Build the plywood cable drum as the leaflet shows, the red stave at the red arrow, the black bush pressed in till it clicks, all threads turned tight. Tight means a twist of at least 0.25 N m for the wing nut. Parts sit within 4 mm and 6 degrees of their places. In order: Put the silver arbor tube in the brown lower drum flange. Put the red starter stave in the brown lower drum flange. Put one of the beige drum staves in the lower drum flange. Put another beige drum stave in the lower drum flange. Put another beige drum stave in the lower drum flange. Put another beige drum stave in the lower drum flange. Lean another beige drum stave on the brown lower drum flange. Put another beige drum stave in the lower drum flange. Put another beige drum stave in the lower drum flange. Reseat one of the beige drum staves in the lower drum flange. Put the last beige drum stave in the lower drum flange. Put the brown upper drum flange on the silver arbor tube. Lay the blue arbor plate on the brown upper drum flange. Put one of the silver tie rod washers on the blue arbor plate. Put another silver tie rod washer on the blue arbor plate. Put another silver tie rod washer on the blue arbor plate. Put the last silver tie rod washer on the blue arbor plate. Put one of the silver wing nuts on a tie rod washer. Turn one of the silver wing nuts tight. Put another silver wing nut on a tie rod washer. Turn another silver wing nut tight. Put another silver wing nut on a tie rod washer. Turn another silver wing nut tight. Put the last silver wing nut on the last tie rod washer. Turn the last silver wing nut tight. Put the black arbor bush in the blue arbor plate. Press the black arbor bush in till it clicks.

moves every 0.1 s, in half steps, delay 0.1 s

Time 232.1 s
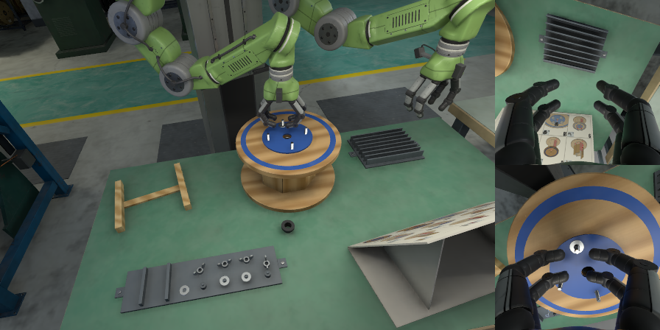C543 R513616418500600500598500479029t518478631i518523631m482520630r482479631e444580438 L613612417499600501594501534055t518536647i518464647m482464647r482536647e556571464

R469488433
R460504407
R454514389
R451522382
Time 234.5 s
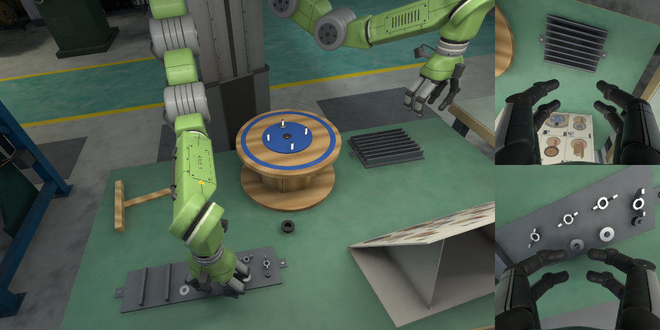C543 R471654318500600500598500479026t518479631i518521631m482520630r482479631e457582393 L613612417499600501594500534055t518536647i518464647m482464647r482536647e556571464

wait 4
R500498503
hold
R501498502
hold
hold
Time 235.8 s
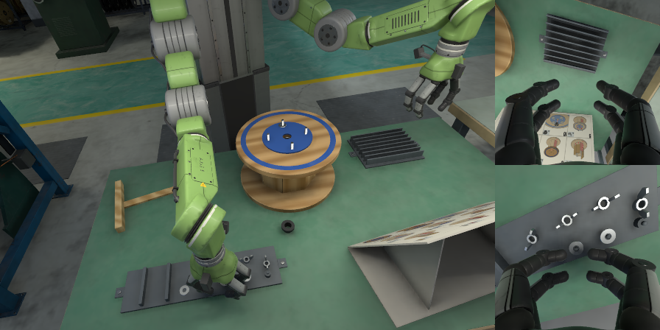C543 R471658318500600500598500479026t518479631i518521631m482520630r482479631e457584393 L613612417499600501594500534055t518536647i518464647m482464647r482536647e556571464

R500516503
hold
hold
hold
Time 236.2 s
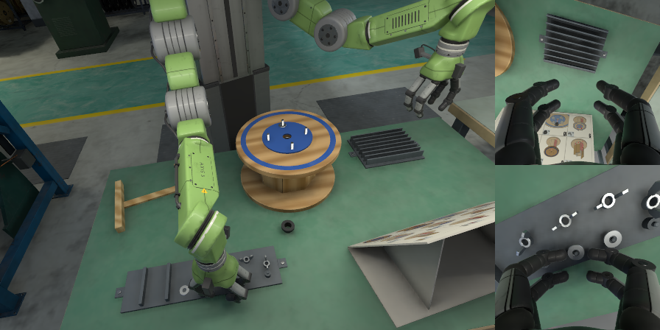C543 R471661318500600500598500479026t518479631i518521631m482520630r482479631e457584393 L613612417499600501594500534055t518536647i518464647m482464647r482536647e556571464

Rt500504500i500495500m500495501r500505500
hold
Rt500504500i500494500m500495500r500505500
Rt500503500r500504500
Rt500503500i500499500
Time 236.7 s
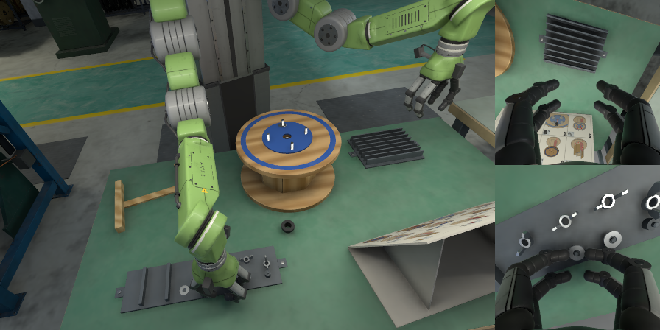C543 R471661318500600500598500479018t518483631i518516631m482516631r482484631e457584393 L613612417499600501594500534055t518536647i518464647m482464647r482536647e556571464

Rt500502498i500494497m500494497r500505497
R498490501t500501498
R498472501t500503498i500493497m500494498r500505498
R503450508i500493497m500496499r500504499
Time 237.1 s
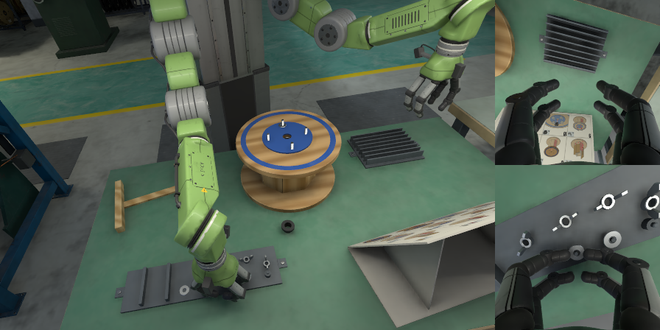C543 R471660318500600500598500479016t518483630i518515630m482510628r482489628e457584393 L613612417499600501594500534055t518536647i518464647m482464647r482536647e556571464

R513438523t500506498i500492497m500496499r500504499
R529432545t500506497i500491496m500496498r500504498
R545432569t500507497i500491496
R557436585t500505497i500493497m500499500r500501500
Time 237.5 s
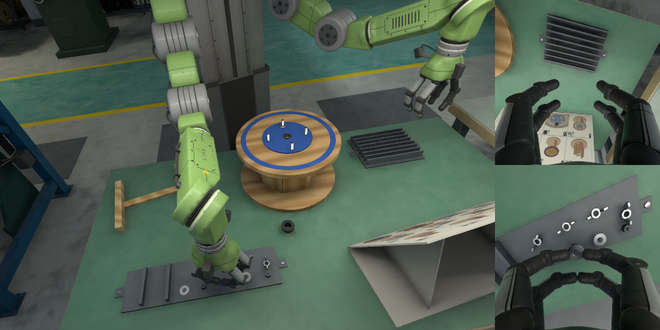C543 R475647324500600499598499479015t518483631i518514631m482506627r482493627e458586402 L613612417499600501594500534055t518536647i518464647m482464647r482536647e556571464

R563440593t500504497i500494498m500501501r500499501
R567442595t500503498i500496499m500502502r500498502
R567442595m500503501r500497501
R566444598i500497498m500503501r500497501
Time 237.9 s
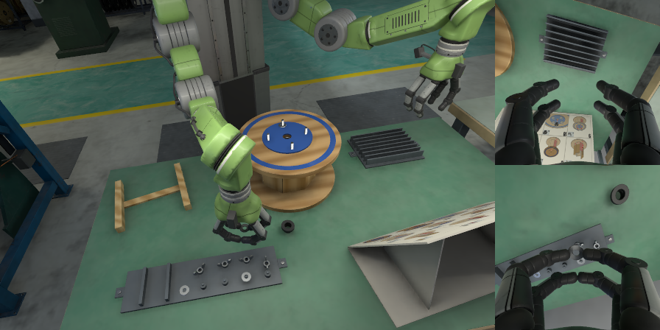C543 R489634343500600499598500479015t518483631i518514631m482508629r482491629e459587415 L613612417499600501594500534055t518536647i518464647m482464647r482536647e556571464

R565446599t500502499i500497499
R566450600m500502501r500498501
R567454602i500498499
R567460602t500501499
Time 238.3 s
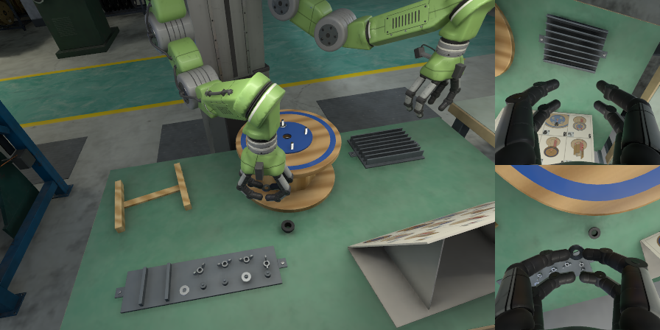C543 R503623363500600499598500479015t518483631i518515632m482510629r482489630e459584424 L613612417499600501594500534055t518536647i518464647m482464647r482536647e556571464

R567464605
R565472606
R563480606
R555488596
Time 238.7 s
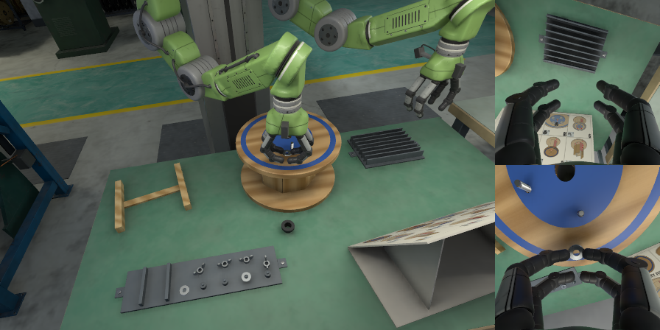C543 R517616385500600499598500479015t518483631i518515631m482511630r482488630e460581429 L613612417499600501594500534055t518536647i518464647m482464647r482536647e556571464

R547496582
R538500567
R529502551
R518500534
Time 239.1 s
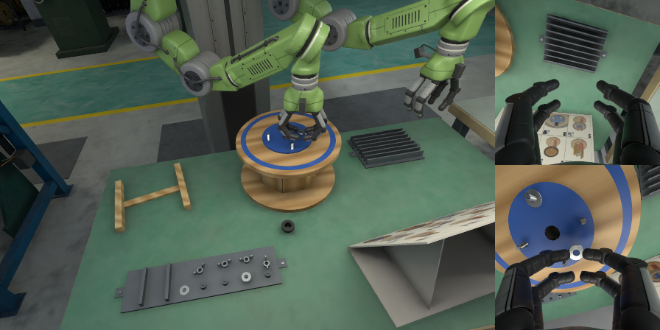C543 R527615400500600499598500479015t518483631i518515631m482511630r482488630e462581431 L613612417499600501594501534055t518536647i518464647m482464647r482536647e556571464

R509500518
hold
hold
R497498502
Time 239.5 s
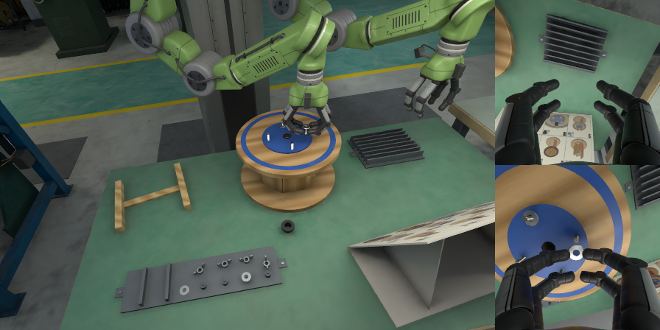C543 R529615404500600500598500479015t518483631i518515631m482511630r482488630e463581431 L613612417499600501594501534055t518536647i518464647m482464647r482536647e556571464

hold
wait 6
R496500501
hold
R497500500
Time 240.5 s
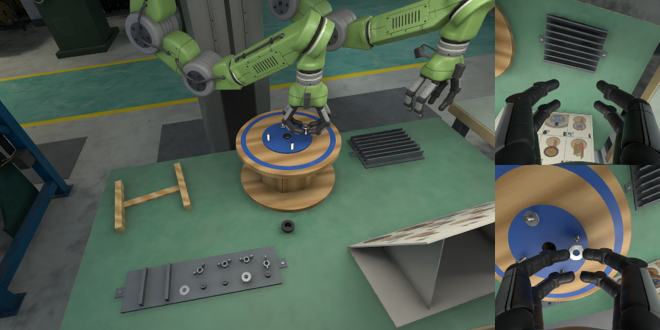C543 R529615404500600500598500479015t518483631i518515631m482511630r482488630e462581431 L613612417499600501594501534055t518536647i518464647m482464647r482536647e556571464

hold
hold
R501504512
R503508520e498502504
R503512518e498500504
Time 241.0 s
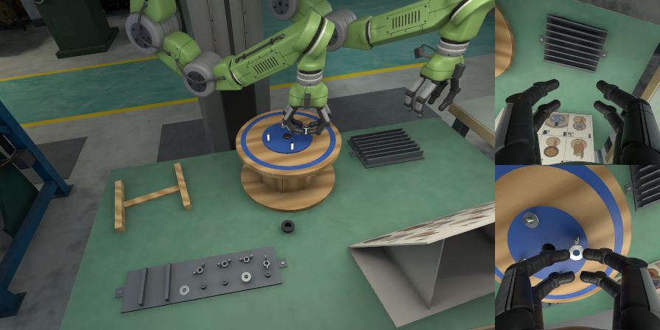C543 R529616406500600500598500479015t518483631i518515631m482511630r482488630e462581432 L613612417499600501594501534055t518536647i518464647m482464647r482536647e556571464

R500514510e497502502
R499516506e498506501
R497514502e496504501
hold
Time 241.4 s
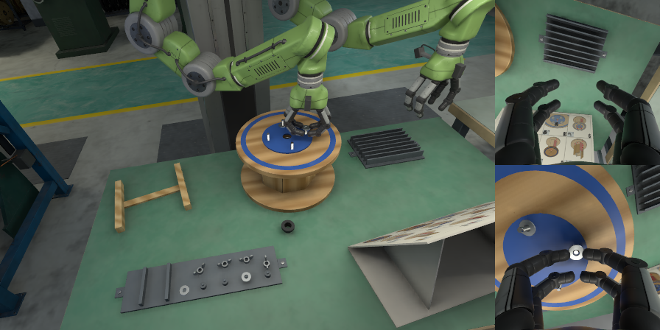C543 R530620407500600500598500479016t518483631i518515631m482511630r482488630e461582432 L613612417499600501594501534055t518536647i518464647m482464647r482536647e556571464

R497502500
hold
hold
R498506501
R498514501
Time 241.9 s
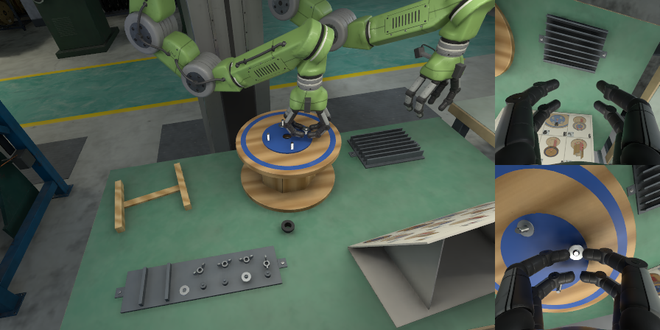C543 R530620407500600500598500479016t518483631i518515631m482511630r482488630e461583432 L613612417499600501594501534055t518536647i518464647m482464647r482536647e556571464

R497516500e497504500
R497514500e496500501
R497508502e497500500
R497504502e500502500
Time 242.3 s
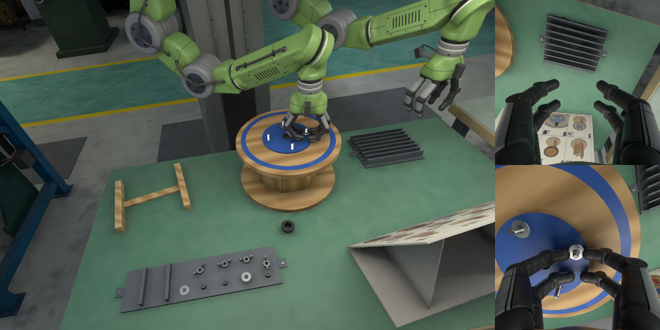C543 R530623407500600500598500479016t518483631i518514631m482511630r482488630e461583432 L613612417499600501594501534055t518536647i518464647m482464647r482536647e556571464

Re500500500
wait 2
Rt500501500
Ri500499500
Rt500499500i500501500
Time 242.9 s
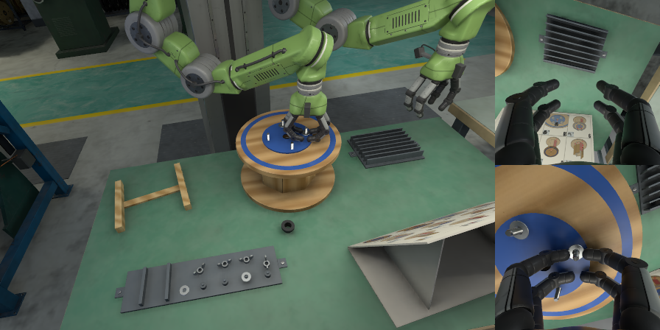C543 R530624407500600500598500479016t518483631i518514631m482511630r482488630e460583432 L613612417499600501594501534055t518536647i518464647m482464647r482536647e556571464

Rt500498500i500502500m500502500r500498500
Rt500497500i500503500m500503500r500497500
Rt500497500i500504500m500504500r500496500
Rt500494500i500507500m500507500r500493500
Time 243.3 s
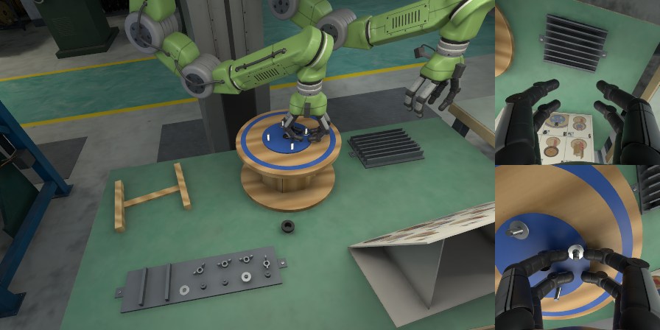C543 R530624407500600500598500479020t518480630i518517631m482513630r482486630e460583432 L613612417499600501594501534055t518536647i518464647m482464647r482536647e556571464

Rm500507500
hold
Rm500503501r500498501
R498496501
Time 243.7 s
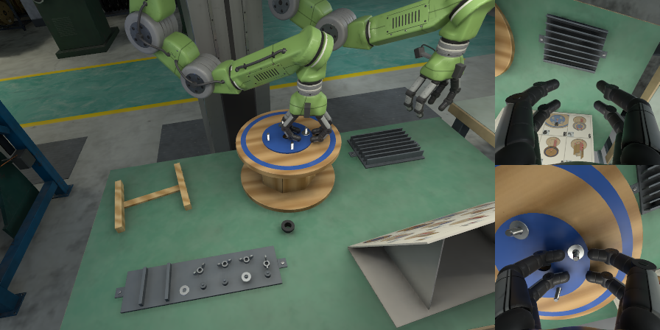C543 R530624407500600500598500479030t518476630i518522630m482520630r482480630e460583432 L613612417499600501594501534055t518536647i518464647m482464647r482536647e556571464

R498480501t501501500
R497464500t500503500i500499500
R494454495t500503500
R490454487
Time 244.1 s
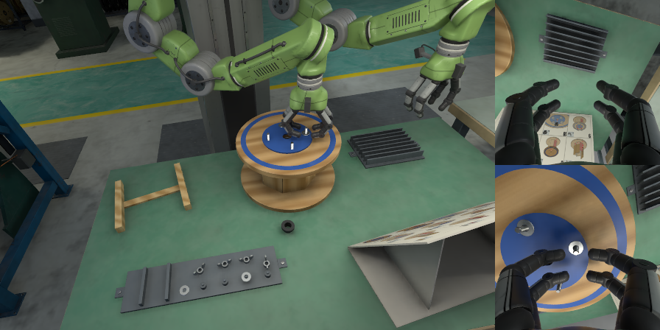C543 R530617406500600500598500479028t518478630i518522630m482521631r482479631e461580432 L613612417499600501594501534055t518536647i518464647m482464647r482536647e556571464

R480468467t500501500
R471486445
R459502423500498500500
R452514406
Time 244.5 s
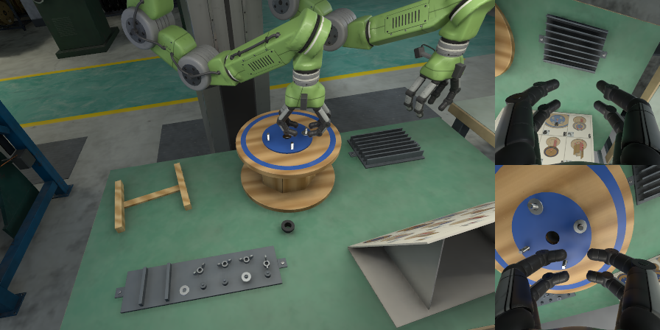C543 R524614396501600500598499480026t518479630i518521630m482521631r482479631e460577430 L613612417499600501594501534055t518536647i518464647m482464647r482536647e556571464

R444522397498498501500
R443526392
R443528392
R445532394497498500500
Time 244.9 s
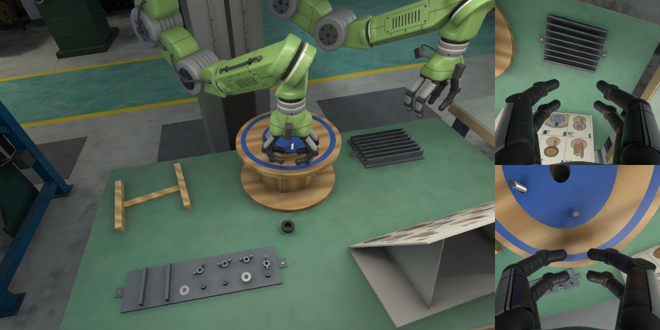C543 R513619373500600501598500481026t518479630i518521630m482521631r482479631e460578425 L613612417499600501594501534055t518536647i518464647m482464647r482536647e556571464

R444538397
R444544397498500501500
R446546398498502501500
R446550398497502500500
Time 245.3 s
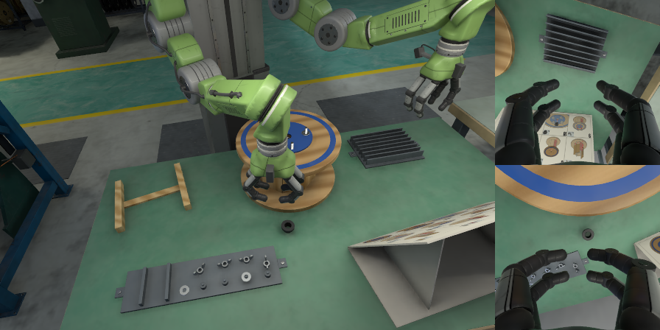C543 R501628352500600502598500481026t518479630i518521630m482521631r482479631e462581415 L613612417499600501594501534055t518536647i518464647m482464647r482536647e556571464

R445552401
R446552403
R450552407497502500500
R453554415
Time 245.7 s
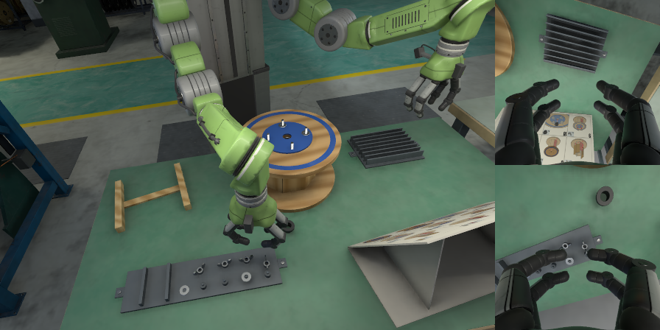C543 R490639331500600502598500480026t518479630i518521630m482521631r482479631e462581402 L613612417499600501594500534055t518536647i518464647m482464647r482536647e556571464

R462554433496502501500
R473554451
R485548474
R494538489
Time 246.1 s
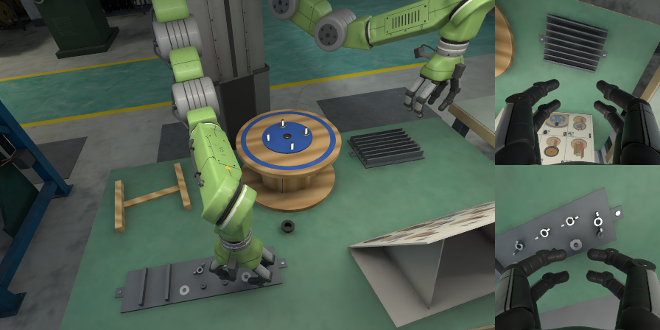C543 R484651320500600501598500479026t518479630i518521630m482521631r482479631e462580393 L613612417499600501594500534055t518536647i518464647m482464647r482536647e556571464

R499522498
R501510502
R501502502
hold
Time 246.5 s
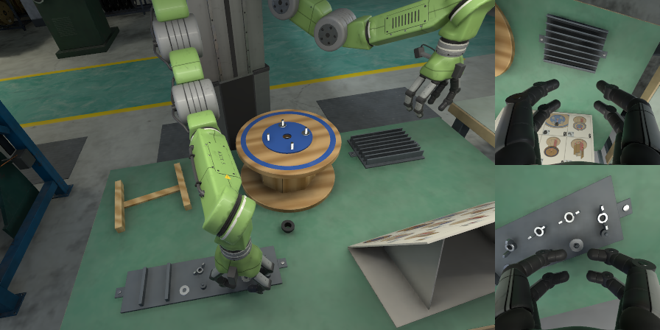C543 R484654320500600500598500479026t518479630i518521630m482521631r482479631e462581393 L613612417499600501594500534055t518536647i518464647m482464647r482536647e556571464

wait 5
R500498503
hold
hold
hold
R497514502e499516498
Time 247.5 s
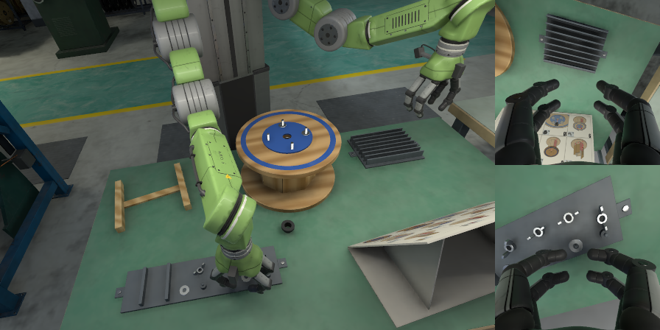C543 R484654320500600500598500479026t518479630i518521630m482521631r482479631e462581393 L613612417499600501594500534055t518536647i518464647m482464647r482536647e556571464

R498528504e499516498
R498532504
R500524500
R497516502
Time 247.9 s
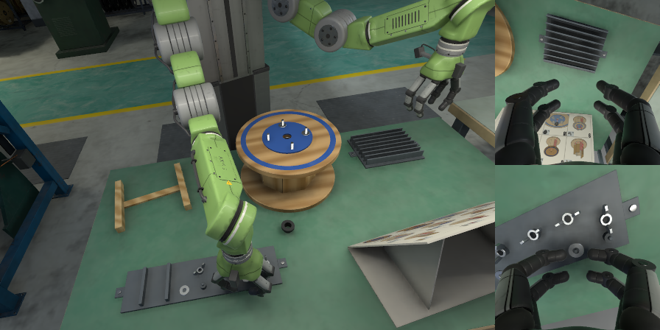C543 R484660320500600500598500479026t518479630i518521630m482521631r482479631e462583393 L613612417499600501594500534055t518536647i518464647m482464647r482536647e556572464

hold
R500498503
hold
Rt500503500i500497500m500497500r500503500
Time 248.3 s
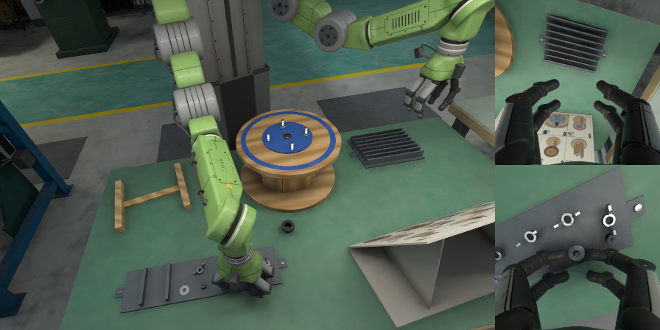C543 R484661320500600500598500479026t518479630i518521630m482521631r482479631e462583393 L613612417499600501594500534055t518536647i518464647m482464647r482536647e556572464

Rt500505500i500495500m500495500r500505500
Rm500495500r500505500
Rt500503500i500495500m500496500r500504500
Rt500500501i500499500m500499500r500501500
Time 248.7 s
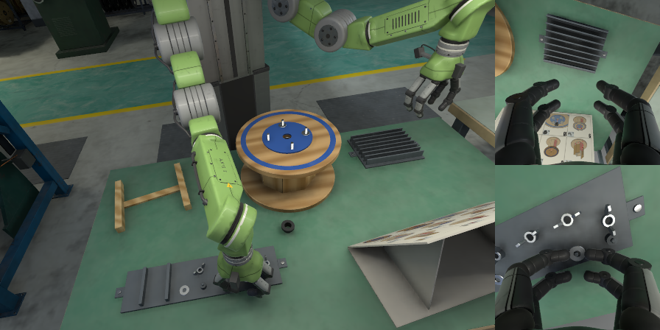C543 R484661320500600500598500479017t518483631i518517631m482516631r482484631e462583393 L613612417499600501594500534055t518536647i518464647m482464647r482536647e556572464

Rt500501498i500495497m500495497r500505497
R498496501
R498480501t500503498i500495498m500495498r500506498
R498458504t500504499i500495499m500496499r500504499
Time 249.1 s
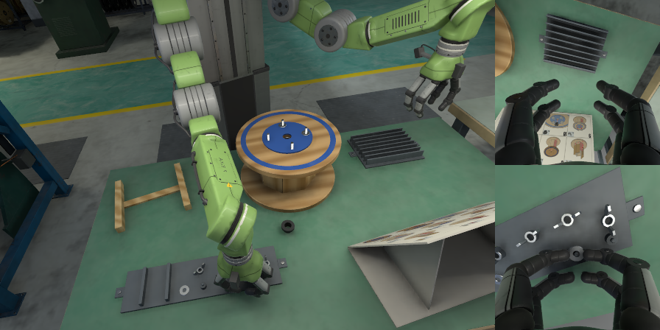C543 R484659320500600500598500479016t518483630i518515629m482511628r482489628e462583393 L613612417499600501594500534055t518536647i518464647m482464647r482536647e556572464

R501438522t500505498i500494498m500496499r500504499
R508428544t500506498i500491497m500496499r500504499
R513426573t500507497i500490496m500496499r500504498
R518426597t500508496i500489495m500495498r500505498
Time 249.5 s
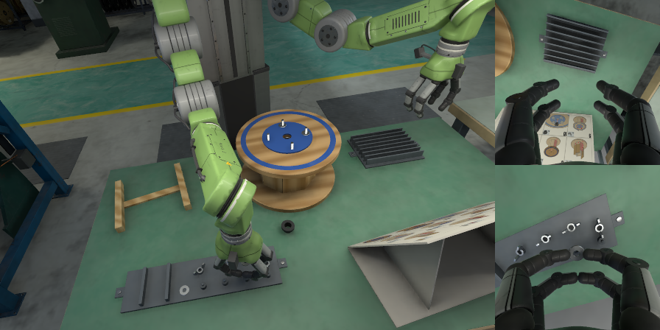C543 R485645328500600499598500479015t518484631i518515631m482507627r482493627e460585402 L613612417499600501594500534055t518536647i518464647m482464647r482536647e556572464

R519428611t500506497i500491496m500498500r500502500
R523430616t500505498i500493497m500501501r500499501
R524434617t500504498i500495498m500502501r500498501
R524438617m500502501r500498501
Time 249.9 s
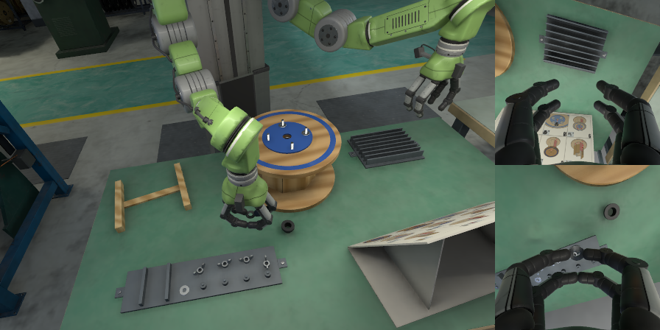C543 R490631352500600498598499479015t518484631i518515631m482508628r482493628e457585420 L613612417499600501594501534055t518536647i518464647m482464647r482536647e557572464

R523442620t500503498i500496498m500502501r500498501
R525450622i500497499m500502501r500498501
R527460622t500502499m500502501r500498501
R528470619m500502501
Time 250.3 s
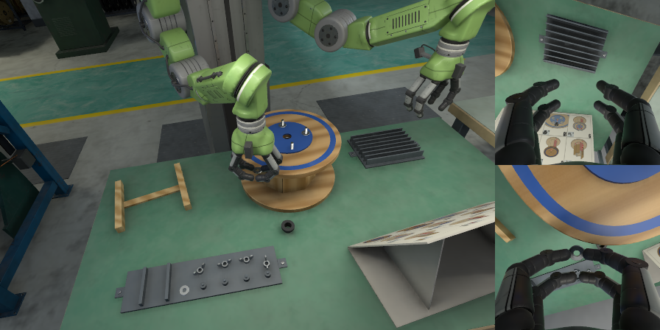C543 R496620376500600498598500479015t518484631i518515631m482510629r482490629e450582435 L613612417499600501594501534055t518536647i518464647m482464647r482536647e557572464

R527478608
R522484589
R516488568i500498499r500499500
R511492552
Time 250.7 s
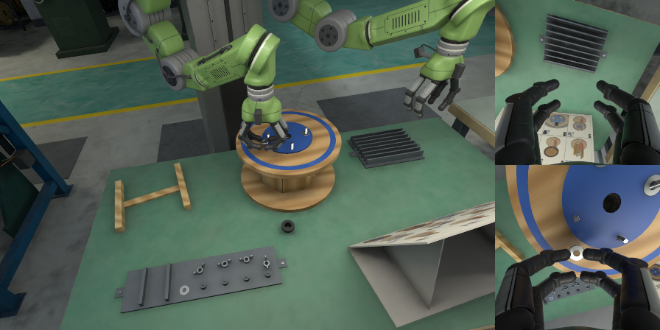C543 R501616395500600499598500479015t518484631i518515631m482511630r482490630e444580440 L613612417499600501594501534055t518536647i518464647m482464647r482536647e557572463

R506496531
R502498516
hold
hold
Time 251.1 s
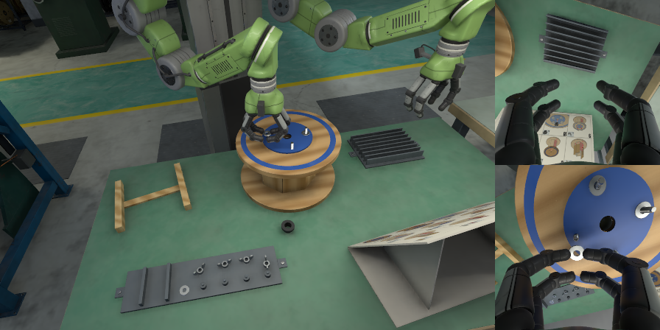C543 R502615399500600500598500479015t518484631i518515631m482511630r482489630e443580441 L613612417499600501594500534055t518536647i518464647m482464647r482536647e557572463

hold
hold
Re489476506
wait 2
R500502513
R501508524e486502505
R501514522e486502505
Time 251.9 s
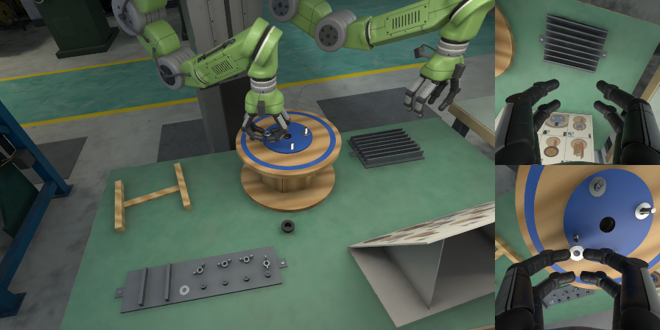C543 R502616401500600500598500479015t518484631i518515631m482511630r482489630e442580441 L613612417499600501594501534055t518536647i518464647m482464647r482536647e557572463

R500516513e491504504
R499514506e495504504
R498512501e497502502
R498508501
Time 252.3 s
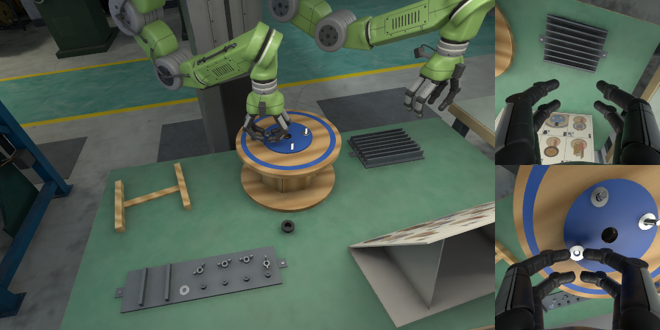C543 R502619403500600500598500479015t518484631i518515631m482511630r482489630e441581442 L613612417499600501594501534055t518536647i518464647m482464647r482536647e557572463

hold
hold
R498506501
R498514501
